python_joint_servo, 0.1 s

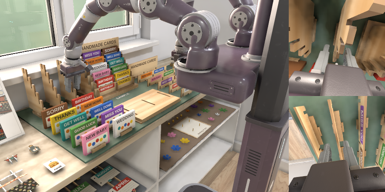R joints 3 32 30 113 -22 6 -71, 362 -215 853, 0 -4 -100, 100 0 0, 30. L joints 10 63 11 61 4 33 -12, 619 276 855, 20 0 -98, 0 -100 0, 36. Torso joints 740. Base. Camera -298 857 1289, 59 -69 -42, -76 -65 1
right.servo_j([0.058, 0.552, 0.526, 1.968, -0.392, 0.101, -1.239])
right.gripper.move(0.030)
left.servo_j([0.169, 1.107, 0.193, 1.063, 0.065, 0.577, -0.215])
left.gripper.move(0.036)
torso.move(0.740)
base.move(0.000, 0.000, 0.000)

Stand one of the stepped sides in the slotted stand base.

left.servo_j([0.168, 1.153, 0.190, 1.026, 0.066, 0.566, -0.215])
